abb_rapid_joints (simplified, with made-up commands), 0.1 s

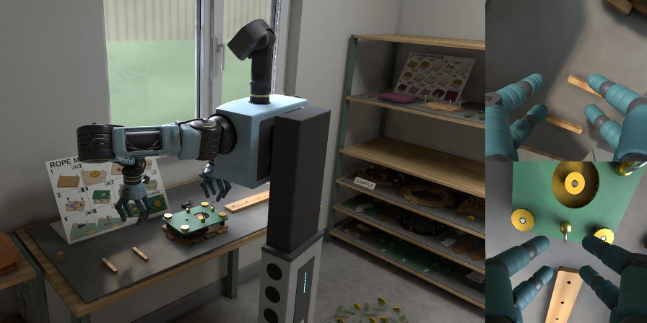R joints 58 39 -87 130 -121 94 -93, 296 -88 125, 1 -3 -100, 100 5 0, 32, tips 19 -24 131, 19 24 131, -19 22 131, -19 -22 131. L joints 99 62 -124 122 -102 65 -102, 378 239 125, 1 0 -100, -96 -27 0, 41, tips 19 29 131, 19 -29 131, -19 -29 131, -19 29 131. Torso joints 762. Base. Camera -686 1075 820, 56 -76 -34, -79 -61 4
T_ROB_R: MoveAbsJ [57.8,38.8,-87.4,129.9,-121.0,94.2,-92.8], v10, fine, tool0;
T_ROB_R: g_MoveTo 31.7;
T_ROB_R: Set_thumb [18.6,-24.3,130.7];
T_ROB_R: Set_index [18.6,23.6,130.6];
T_ROB_R: Set_middle [-18.6,22.3,130.9];
T_ROB_R: Set_ring [-18.6,-22.4,130.6];
T_ROB_L: MoveAbsJ [98.6,62.1,-124.1,122.4,-101.7,65.2,-102.5], v10, fine, tool0;
T_ROB_L: g_MoveTo 41.4;
T_ROB_L: Set_thumb [18.8,28.7,131.3];
T_ROB_L: Set_index [18.6,-28.9,130.9];
T_ROB_L: Set_middle [-18.6,-28.7,130.9];
T_ROB_L: Set_ring [-18.6,28.5,130.7];
Set_torso [762.2];
Set_base [0.0,0.0,0.0];

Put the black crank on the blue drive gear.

T_ROB_R: MoveAbsJ [59.3,39.6,-84.4,132.0,-117.3,96.8,-89.2], v150, fine, tool0;
T_ROB_R: g_MoveTo 33.0;
T_ROB_R: Set_thumb [18.6,-24.6,130.6];
T_ROB_R: Set_index [18.6,24.9,131.2];
T_ROB_R: Set_middle [-18.6,23.5,130.8];
T_ROB_R: Set_ring [-18.6,-24.0,130.5];
T_ROB_L: Set_index [18.6,-28.8,130.9];
T_ROB_L: Set_middle [-18.6,-27.9,131.3];
T_ROB_L: Set_ring [-18.6,28.8,130.6];
Set_base [0.0,0.1,0.0];
